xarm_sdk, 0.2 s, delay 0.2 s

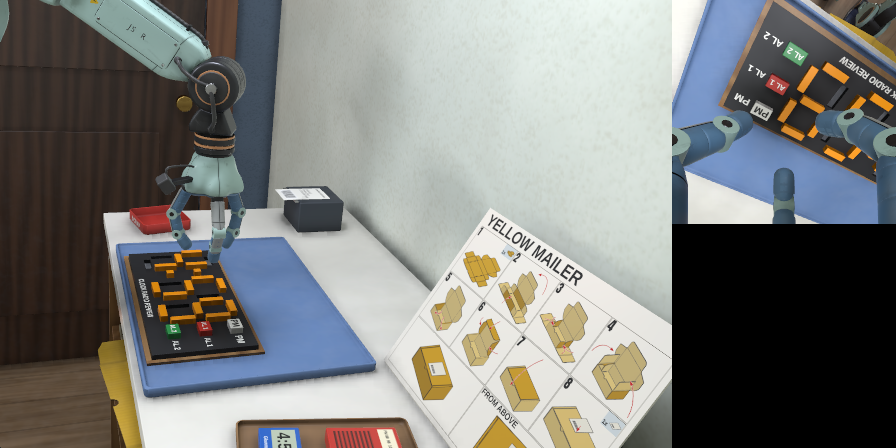R 419 -79 1021, -1 -1 -100, -21 98 0, 55, tips 0 -35 146, 31 18 146, -30 18 146. Base. Camera 417 -1121 1463, 18 92 -35, 98 -15 10
arm.set_servo_cartesian([419.3, -79.1, 1021.3, -179.8, -0.8, -167.7])
arm.set_gripper_position(327)
arm.move_thumb(0.0, -35.3, 146.4)
arm.move_index(30.6, 18.1, 146.4)
arm.move_middle(-30.4, 17.5, 146.2)
base.move(0.0, 0.0, 0.0)

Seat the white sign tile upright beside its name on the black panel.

finish()
